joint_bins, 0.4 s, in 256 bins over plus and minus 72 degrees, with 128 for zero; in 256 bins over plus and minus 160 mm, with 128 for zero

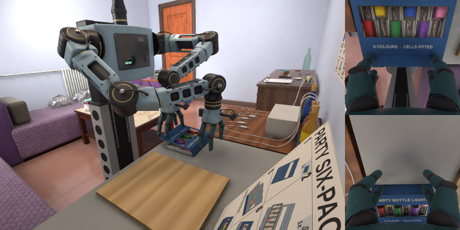R joints 48 3 -57 72 41 -99 141, 488 1 800, 0 0 -100, 1 -100 0, 83, tips 19 -49 132, 19 50 132, -19 50 132, -19 -50 132. L joints 90 13 -116 116 -103 67 17, 297 0 810, 0 0 -100, 2 -100 0, 112, tips 18 67 131, 19 -66 131, -19 -66 131, -19 66 131. Torso joints 682. Base. Camera 743 -597 1140, -55 76 -34, 82 57 -5

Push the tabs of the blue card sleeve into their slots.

128 128 128 128 128 128 128 191 128 128 128 128 127 127 128 126 128 128 130 128 128 128 128 128 128 128 128 255 128 128 128 128 128 128 128 128 128 128 128 128 128 128 128 128
